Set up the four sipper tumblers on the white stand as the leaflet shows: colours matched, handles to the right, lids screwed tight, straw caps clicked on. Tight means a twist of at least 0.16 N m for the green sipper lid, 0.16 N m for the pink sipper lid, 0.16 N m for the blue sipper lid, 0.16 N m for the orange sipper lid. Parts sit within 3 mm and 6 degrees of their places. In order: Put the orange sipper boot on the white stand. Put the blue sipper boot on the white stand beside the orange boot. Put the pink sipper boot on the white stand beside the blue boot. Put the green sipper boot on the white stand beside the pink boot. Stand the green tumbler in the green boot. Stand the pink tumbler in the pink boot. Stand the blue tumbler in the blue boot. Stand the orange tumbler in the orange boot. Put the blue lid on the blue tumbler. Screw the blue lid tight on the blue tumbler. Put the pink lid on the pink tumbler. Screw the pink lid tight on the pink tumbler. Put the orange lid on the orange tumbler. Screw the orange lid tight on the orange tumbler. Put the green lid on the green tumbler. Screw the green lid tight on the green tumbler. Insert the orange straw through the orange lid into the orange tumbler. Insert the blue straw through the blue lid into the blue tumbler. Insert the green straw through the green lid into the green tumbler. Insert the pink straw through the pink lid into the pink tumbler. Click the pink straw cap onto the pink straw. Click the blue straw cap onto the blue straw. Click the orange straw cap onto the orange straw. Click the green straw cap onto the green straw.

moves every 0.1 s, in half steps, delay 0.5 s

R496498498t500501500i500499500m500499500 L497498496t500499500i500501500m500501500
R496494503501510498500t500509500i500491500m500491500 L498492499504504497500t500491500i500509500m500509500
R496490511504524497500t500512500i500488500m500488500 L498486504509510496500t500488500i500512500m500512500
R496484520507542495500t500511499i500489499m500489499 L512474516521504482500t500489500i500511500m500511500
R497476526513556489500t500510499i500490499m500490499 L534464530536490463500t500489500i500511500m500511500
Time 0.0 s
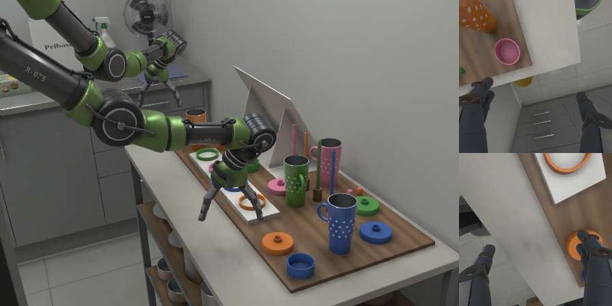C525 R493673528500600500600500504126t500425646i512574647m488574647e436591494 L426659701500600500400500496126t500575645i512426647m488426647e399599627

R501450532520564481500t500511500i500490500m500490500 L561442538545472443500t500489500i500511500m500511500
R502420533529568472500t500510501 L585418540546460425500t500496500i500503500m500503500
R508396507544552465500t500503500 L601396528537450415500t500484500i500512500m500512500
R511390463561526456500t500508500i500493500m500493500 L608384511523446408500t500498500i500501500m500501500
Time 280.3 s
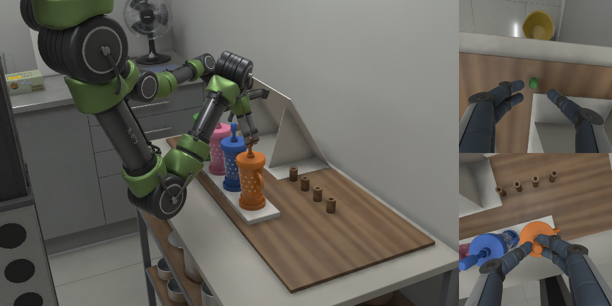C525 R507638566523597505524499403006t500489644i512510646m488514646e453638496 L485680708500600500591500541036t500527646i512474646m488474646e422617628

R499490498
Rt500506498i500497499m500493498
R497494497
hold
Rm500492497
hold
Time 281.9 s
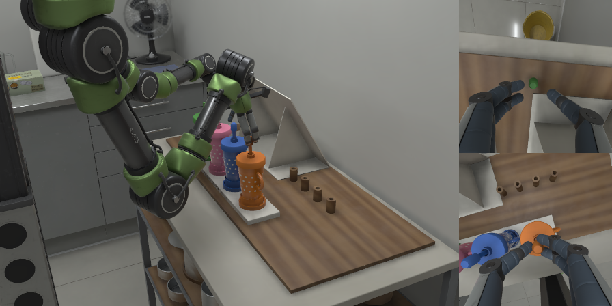C525 R507637566522598505524500403007t500488645i512511646m488514646e454637496 L485680708500600500591500541036t500527646i512474646m488474646e422617628

Rt500508497i500495498m500492497
Rt500509497i500494498m500491497
Rt500510496i500493498m500490496
hold
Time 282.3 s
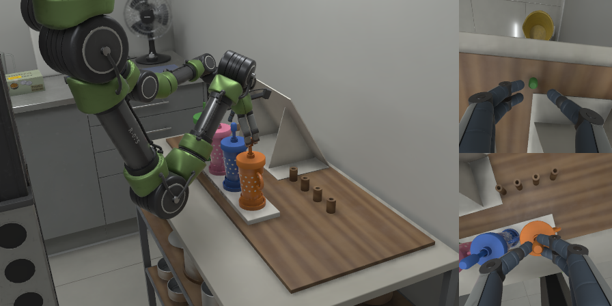C525 R507638566520598505524500403007t500488645i512511646m488514646e454637496 L485680708500600500591500541036t500527646i512474646m488474646e422617628

Rt500510496
Rt500505498i500497499m500495498 L499506498
Rt500500501i500501500m500500501 L499522498
Rt500498500i500502500m500501500 L499538498t500495500i500504500m500505500
R500502497t500497500i500503500m500503500 L499546498
Rt500497499i500504500m500504500 L499538498t500495500i500504500m500505500
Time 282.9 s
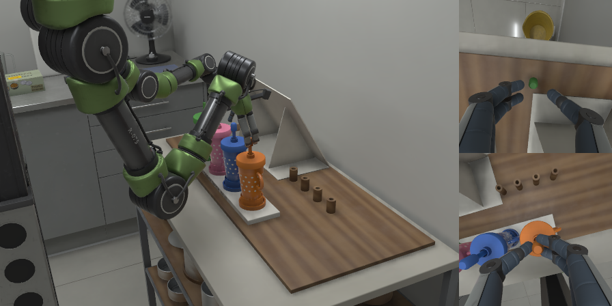C525 R507638566521598506524500403006t500488645i512510646m488514646e454637496 L485680708500600500591500541036t500527646i512474646m488474646e422617628

Rt500491500i500510500m500509500 L500522497t500495500i500504500m500505500
R497498497t500490500i500511500m500509500 Lt500495500i500504500m500505500
Rm500505501 L499502496t500495500i500504500m500505500
Lt500495500i500504500m500505500
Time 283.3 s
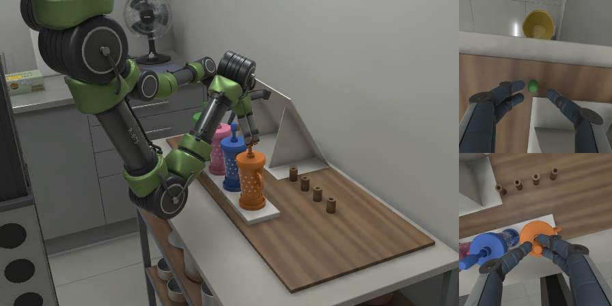C525 R507638566520598505524500403010t500487645i512511646m488515646e454637496 L485684708500600500591500541032t500525646i512476646m488476646e422616628

Lt500495500i500504500m500505500
Lt500495500i500504500m500505500
Lt500495500i500504500m500505500
Lt500499500i500504500m500505500
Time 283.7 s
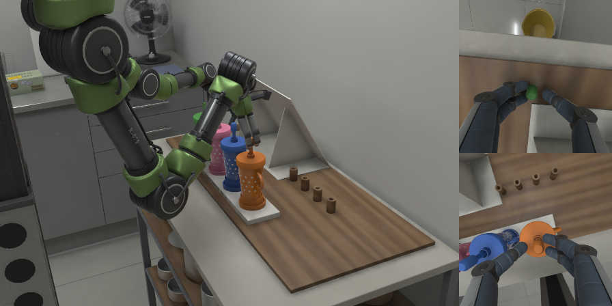C525 R507639566520598505524500403028t500477645i512521646m488524646e454637496 L485688708500600500591500541020t500519646i512481646m488482646e423615629

Li500499500m500506500
Lt500496498i500502499m500502499
L497500497t500492497i500504498m500503498
R500496497 L497498497t500490496i500506498m500505497
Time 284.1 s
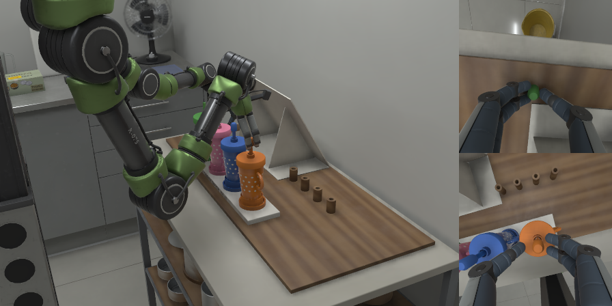C525 R507639566520598505524500403032t500475645i512524646m488524647e454637496 L485688708500600500591500541011t500514646i512485646m488487647e423615629

R500486497 L498482494t500493498i500504499m500504498
R500470497 L497460490501502502500t500495498
R506444501505506496500 L493426467501504502500
R517432502508510494500 L487398441500506500500
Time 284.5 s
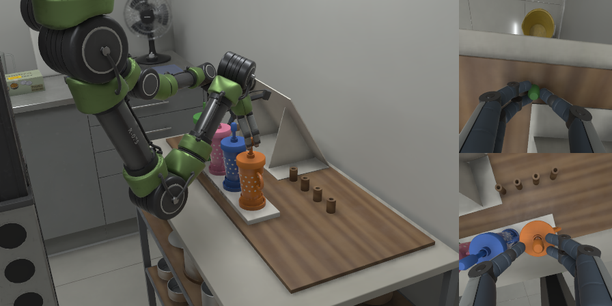C525 R507638566520598505524500403032t500475645i512524646m488524647e454637496 L485688708500600500591500541009t500513646i512485646m488490647e423615629

R548464499509512492500 L482382412500508500500
R580514494508510494500 L478376394500508500500t500496499
R595554489502502499500 L477378381498510501500
R592570489494492505500 L476380377498510501500
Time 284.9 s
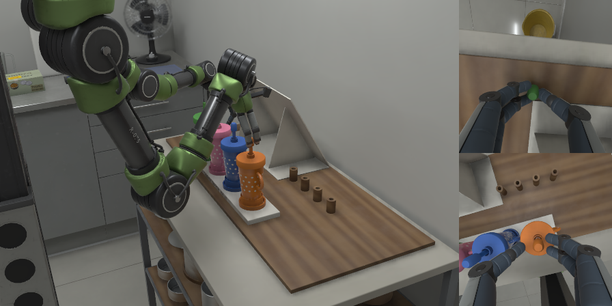C525 R507636566520598505524500403032t500475645i512524646m488524647e455637497 L485685708500600500591500540007t500512645i512485647m488489647e422616628

R572560493492488506500 L477382374498512501500m500504499
R549544496494490505500 L474384374498510501500i500503499
R525524495497494503500 L473386372498510501500
L471388371497510503500
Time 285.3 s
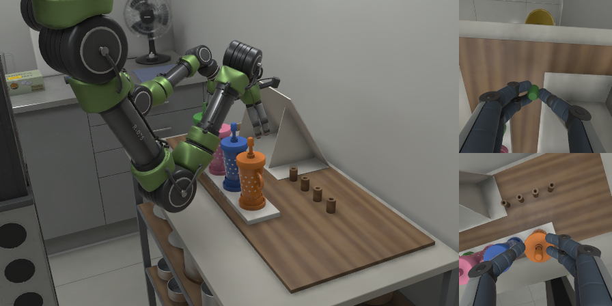C525 R516632566524597508518504402032t500475645i512524646m488524647e459635499 L482666694500600501593499536008t500512645i512486647m488489647e418625618

L473394372497510503500
R500498497 L475404378498508501500
L480432400497506500500
L486462426497506500500
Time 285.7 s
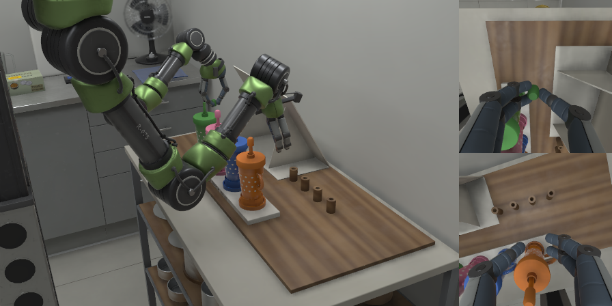C525 R528642566520598506523501403032t500475645i512524646m488524647e464634499 L479647674500600501595499531008t500512646i512486646m488489647e414632608

L493484457
L495494478498502501500
hold
L497498497498500501500
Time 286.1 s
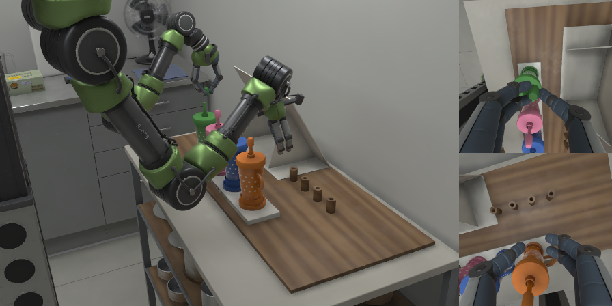C525 R528642565520598505524500403032t500475645i512524646m488524647e465633499 L474630653500600501597499526008t500512646i512486646m488489647e414634603

hold
hold
L499512496498500501500
L499528496
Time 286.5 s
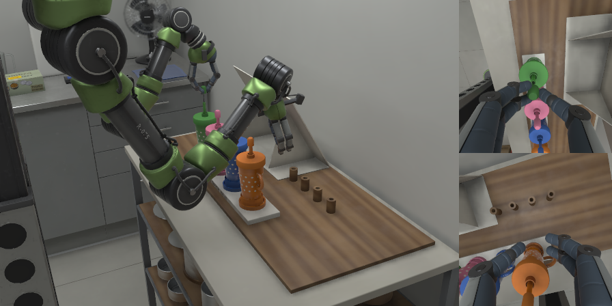C525 R529642565520598505524500403032t500475645i512524646m488524647e465633499 L473627646500600500597500524008t500512646i512486646m488489647e414635600

L498540494497500503500
L496542495
L497536497
L497532497
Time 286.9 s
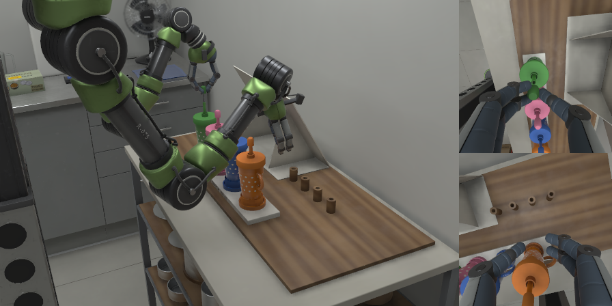C525 R529642565520598505524500403032t500475645i512524646m488524647e465633499 L473627646500600500597500524008t500512646i512486646m488489647e415635601

L497524497
L499518496
hold
hold
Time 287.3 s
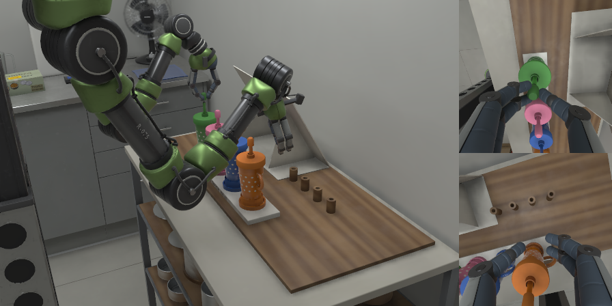C525 R529642565520598505524500403032t500475645i512524646m488524647e465633499 L473633646499600498597502524008t500512646i512486646m488489647e412636598

hold
L499502498t500495498i500505499m500505498
Lt500490496i500508497m500509496
Lt500485493i500512495m500513494
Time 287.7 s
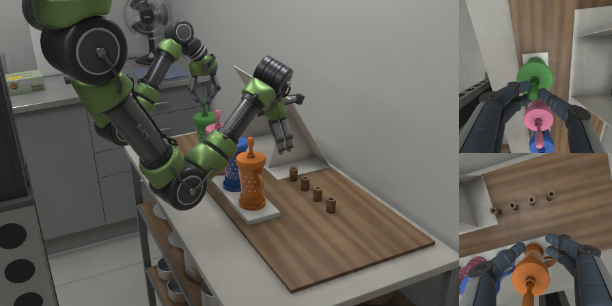C525 R529642565520598505524500403032t500475645i512524646m488524647e465633499 L473638646499600498597502524008t500512646i512486646m488489647e410637596

L497504497t500485493i500512495
L497506497
L497508497
L499512498
L499514498
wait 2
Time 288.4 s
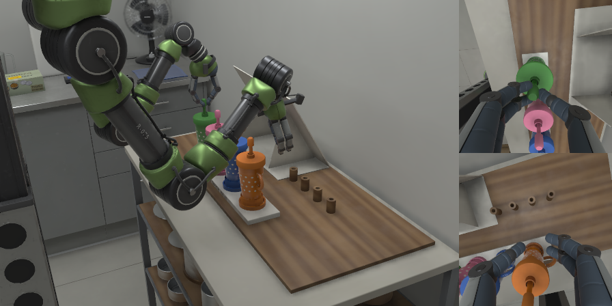C525 R529642565520598505524500403032t500475645i512524646m488524647e465633499 L473638646499600498597502524005t500511645i512487646m488490646e410637595

hold
L499506498t500487495i500511496m500511496
L499500498
L499494498t500488495i500510496m500510496
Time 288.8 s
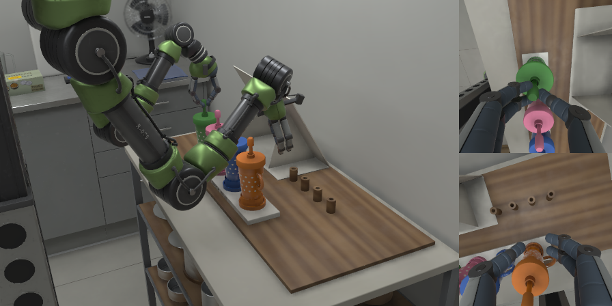C525 R528642565520598505524500403032t500475645i512524646m488524647e465633499 L473639646499600498597502524005t500510645i512487646m488490646e409638595

L499490498t500488495i500510497
hold
Lt500489495m500510496
hold
L497496497
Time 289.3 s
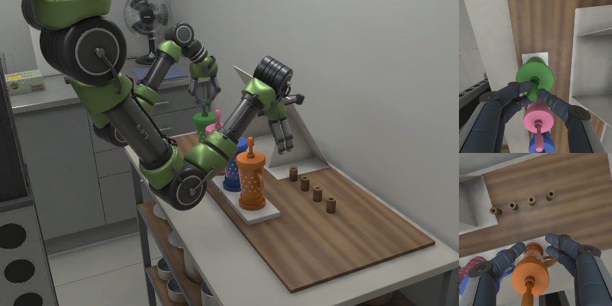C525 R529642565520598505524500403032t500475645i512524646m488524647e465633499 L473639646499600498597502524005t500511645i512487646m488490646e409638595

hold
hold
hold
hold
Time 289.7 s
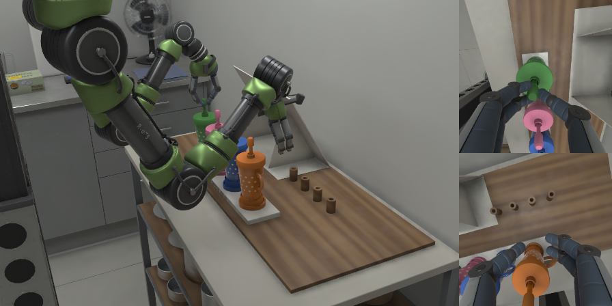C525 R529642566520598505524500403032t500475645i512524646m488524647e465633499 L473638646499600498597502524005t500511645i512487646m488490646e410637596

L497498500
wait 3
L500500497500500503500
L500500497501500504500
L500500497499500506500
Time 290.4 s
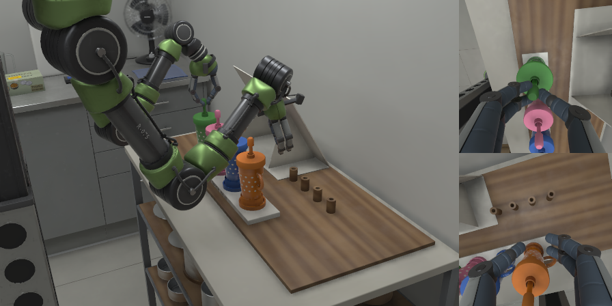C525 R529642565520598505524500403032t500475645i512524646m488524647e465633499 L473638646499600498597502524005t500511645i512487646m488490646e410637596

L500500497501500504500
L500502497
L499504496
L497508497
L497508497
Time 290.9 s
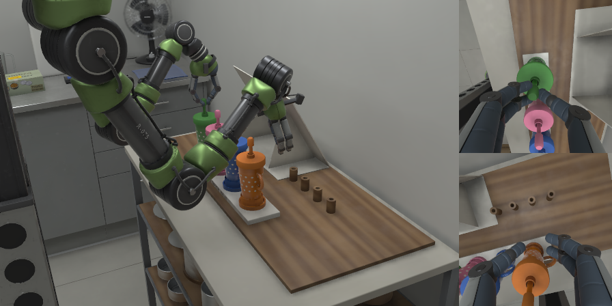C525 R529642565520598505524500403032t500475645i512524646m488524647e465633499 L473638646497600498597503524005t500511645i512487646m488490646e410637596

hold
L499506498
L499506498498500501500
hold
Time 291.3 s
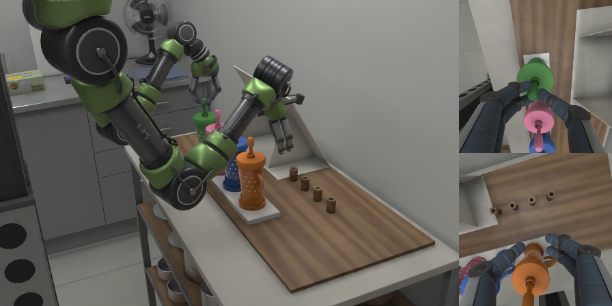C525 R529642565520598505524500403032t500475645i512524646m488524647e465633499 L473639646495600498597505524005t500511645i512487646m488490646e411637596

Lt500490496
hold
R504498492t500491501i500509501m500509500 Lt500495498i500505498m500505498
R513500479t500488501i500512501m500512500 L497504497t500499500i500501500m500501500
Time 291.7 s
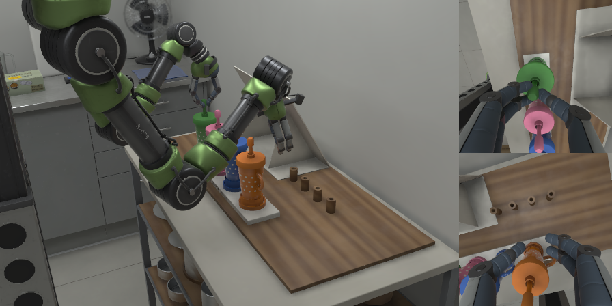C525 R528642565520598505524500403032t500475645i512524646m488524647e465633499 L473639646496600499597505524005t500511645i512487646m488490646e411637596

R533502458i500510500 Lt500501500i500498500m500498500
R552504434 L499502498t500502500i500497500m500497500
R558508426 Lt500504500i500496500m500496500
R549512434 Lt500509500i500492500m500491500
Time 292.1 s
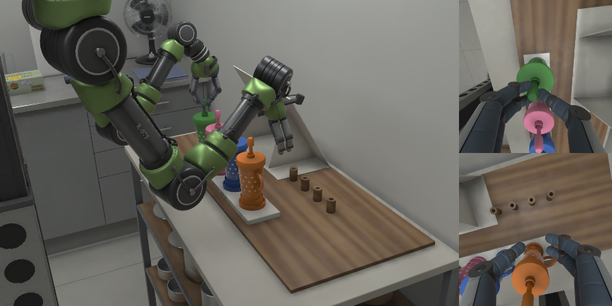C525 R529642565520598505524500403032t500475645i512524646m488525647e465633499 L473639646495600498597505524005t500511645i512487646m488490646e411637596

R533512455 Lt500511500i500490500m500489500
R515508474 Li500495500
L496488498
L496474498
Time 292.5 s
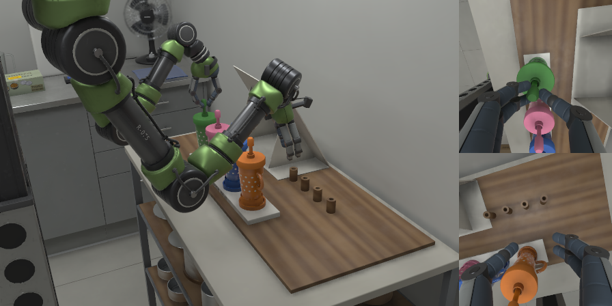C525 R534643558520598505524500403055t500464646i512535647m488536647e466633497 L473639646495600498597505524011t500513645i512484646m488487646e411637596

L497444503503498495500
L496412511508492488500
L492416540508484488500t500510500i500491500m500491500
L489456581503480497500t500512500i500488500m500488500
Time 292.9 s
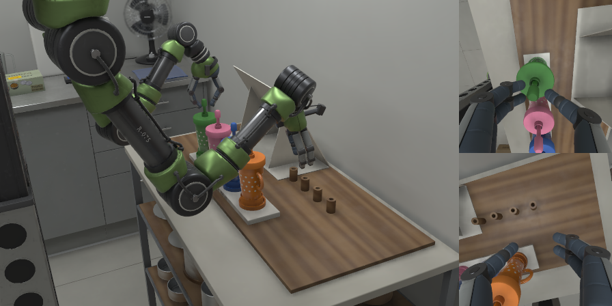C525 R540645551520598506524501403055t500464646i512536646m488536647e468633493 L473639646495600498597505524030t500524645i512476646m488477646e411637596

L486504615498486507500
L485540629495502509500
L482548616495514507500
L480536589497518503500
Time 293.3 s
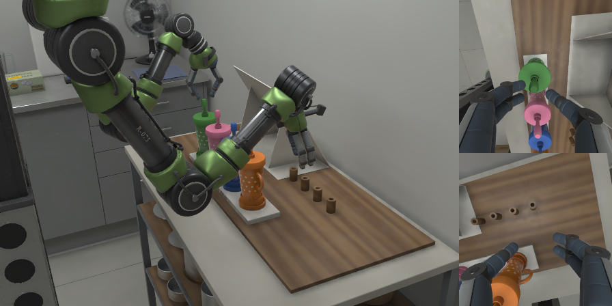C525 R540645551520598505524500403055t500464646i512536646m488536647e469633493 L473630647499600500596501526032t500525645i512476646m488475646e413636599

L480518555498514501500
hold
hold
L499498498
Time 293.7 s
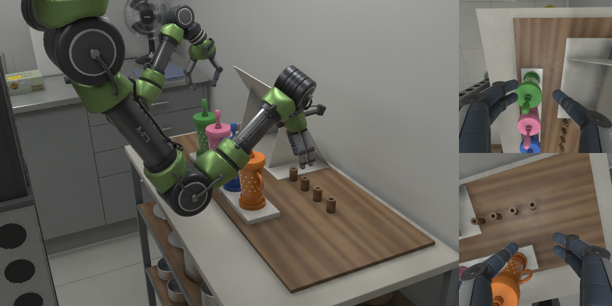C525 R540645551520598505524500403055t500464646i512536646m488536647e468633493 L471630665496600499595504531055t500536645i512465646m488465646e416631608

hold
hold
hold
hold
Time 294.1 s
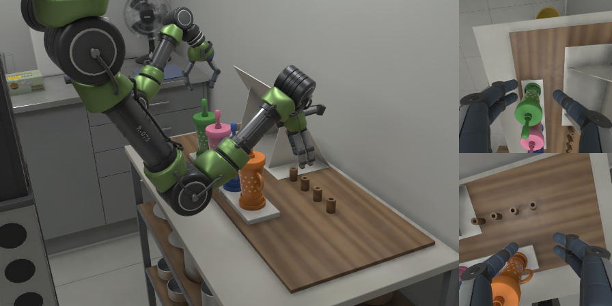C525 R540645551520598505524500403055t500464646i512536646m488536647e468633493 L468634675495600498597505524055t500536645i512464646m488464646e415629614

L497498497
hold
hold
hold
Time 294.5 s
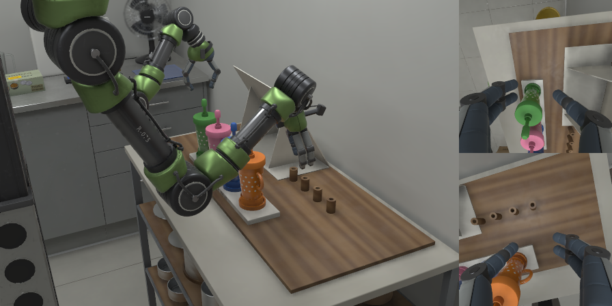C525 R540645551520598505524500403055t500464646i512536646m488536647e468633493 L468634675495600498597505524055t500536645i512464646m488464646e415629614

hold
hold
hold
hold
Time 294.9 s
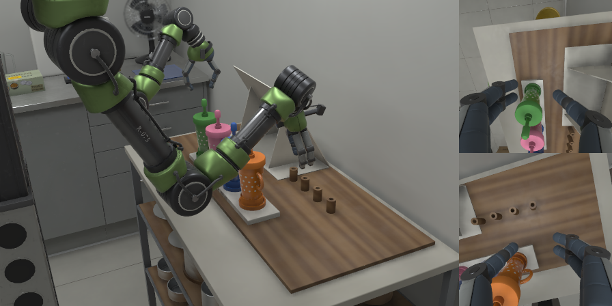C525 R540645551520598505524500403055t500464646i512536646m488536647e468633493 L468634675495600498597505524055t500536645i512464646m488464646e415629614

hold
hold
hold
hold
